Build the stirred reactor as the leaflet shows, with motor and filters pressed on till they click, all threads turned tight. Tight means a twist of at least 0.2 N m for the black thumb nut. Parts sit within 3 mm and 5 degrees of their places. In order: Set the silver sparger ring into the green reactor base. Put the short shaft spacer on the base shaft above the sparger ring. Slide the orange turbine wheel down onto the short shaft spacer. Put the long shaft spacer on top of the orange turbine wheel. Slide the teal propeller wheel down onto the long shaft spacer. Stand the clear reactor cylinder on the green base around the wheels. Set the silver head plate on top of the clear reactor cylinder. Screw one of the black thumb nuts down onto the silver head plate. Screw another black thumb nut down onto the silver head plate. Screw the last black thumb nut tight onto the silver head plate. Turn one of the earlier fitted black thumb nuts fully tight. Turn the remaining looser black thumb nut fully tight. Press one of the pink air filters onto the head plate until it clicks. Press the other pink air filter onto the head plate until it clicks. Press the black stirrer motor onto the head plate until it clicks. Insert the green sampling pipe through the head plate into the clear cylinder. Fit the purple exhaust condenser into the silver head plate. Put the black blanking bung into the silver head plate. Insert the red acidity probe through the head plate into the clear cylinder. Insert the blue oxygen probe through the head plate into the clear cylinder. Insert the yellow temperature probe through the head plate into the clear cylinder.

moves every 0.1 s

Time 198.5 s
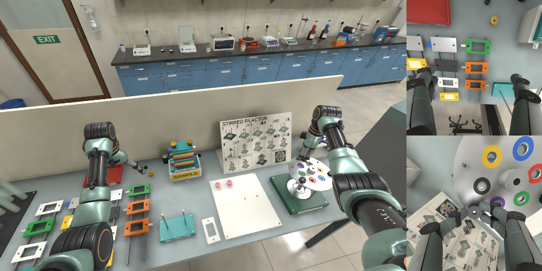C542 R616650381499600500454499411019t500481645i512516646m488517646e597595303 L417647353500600500598500521126t500575645i512426647m488426647e432611277 E488542

Rt500507498i500495499m500496499
Rt500509497i500494498m500494498
R498499498t500510497i500493498m500494498
Rt500511496i500492497m500493498
R498499498500502500500
R499499498500521500500t500513496i500491497m500492498
R499499498500543500500t500514495i500490497m500492497
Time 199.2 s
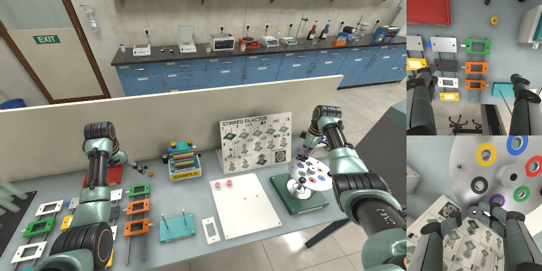C542 R616650381499600500438499422016t500482645i512515646m488515646e597595303 L417647353500600500598500521126t500575645i512426647m488426647e432611277 E488542

R499499497500557500500
R499499497500560500500m500492497
R499499496500560500500
R499499496499561500500
R499499496499561500500
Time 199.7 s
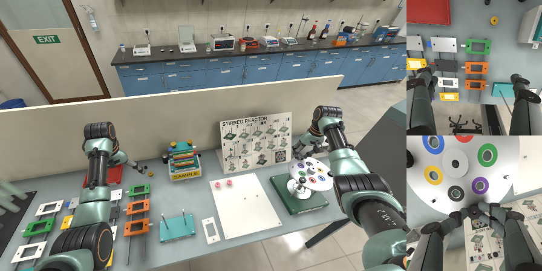C542 R616650381499600500401499515016t500482645i512515646m488515646e597595302 L417647353500600500598500521126t500575645i512426647m488426647e432611277 E488542

R498499496499561500500
R498499495500561500500
R497499495500561500500
R497499495499560500500
R496499496499559500500
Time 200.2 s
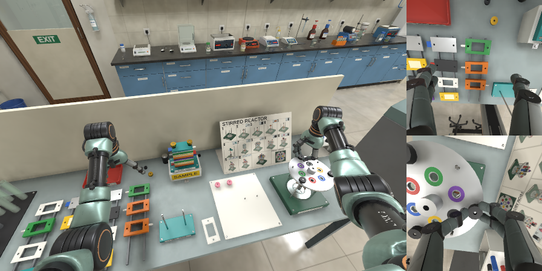C542 R616650380500600500466500594016t500483645i512515646m488516646e597596302 L417647353500600500598500521126t500575645i512426647m488426647e432611277 E488542

R496499496499560500500
R496499496500560500500
R496499497500559500500
R496499497500560500500
R496499498500559501500i500488495m500489496
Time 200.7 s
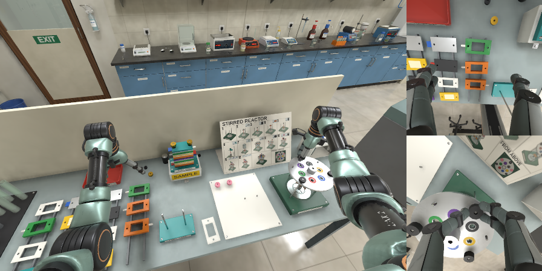C542 R615650380500600500566500575016t500484645i512516647m488517646e597596302 L417647353500600500598500521126t500575645i512426647m488426647e432611277 E488542

R496499498500560501500
R496499498499560501500
R497499499499561500500
R497499499499560500500
R497499498500560500500
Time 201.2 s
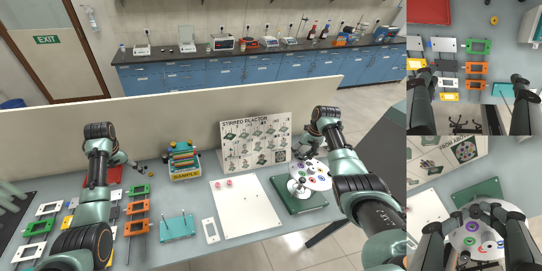C542 R615650381500600500598500479016t500484645i512517646m488517646e597596303 L417647353500600500598500521126t500575645i512426647m488426647e432611277 E488542

R497499498500560500500
R498499498500560500500
R498499498500560501500t500510496i500489496m500491497
R498499498500561501500t500505498i500495499m500496499
R498499498500559500500t500500499i500501500m500501500
